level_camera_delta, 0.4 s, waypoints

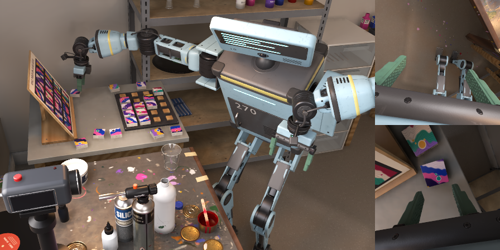R -468 972 1654, -12 99 1, 0 -1 100, 53. L 372 813 974, -1 100 1, -82 -2 58, 110. Base. Camera 1026, 3 58 81, 100 -5 0

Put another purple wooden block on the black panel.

R484502503500493503500 L500500500 B500500500
